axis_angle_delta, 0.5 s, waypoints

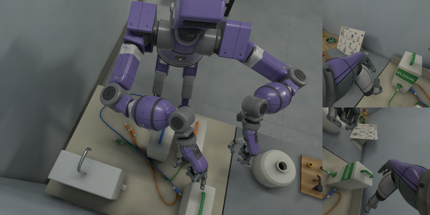R 625 69 1076, 53 -18 -83, 53 83 16, 72, tips 15 -12 123, 15 106 124, 6 43 74, -10 40 66. L 519 256 1011, 38 -42 -82, -74 -67 1, 12, tips 17 -28 106, 17 -66 108, 7 -43 74, -10 -40 66. Base. Camera 724 -58 1840, -41 0 -91, -13 99 5

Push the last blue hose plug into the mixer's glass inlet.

right position: -0.3 0.1 0.2; rotation: -0.02 -0.13 -0.99 0.5; gripper: 7.2; thumb: 0.0 0.1 0.0; index: 0.0 0.0 0.0; middle: 0.0 0.0 0.0; ring: 0.0 0.0 0.0
left position: -0.2 0.1 0.1; rotation: -0.24 -0.97 0.03 0.1; gripper: 1.2; thumb: 0.0 0.0 0.0; index: 0.0 -0.1 0.0; middle: 0.0 0.0 -0.1; ring: 0.0 0.0 0.0
base: -6.5 4.5 -11.1
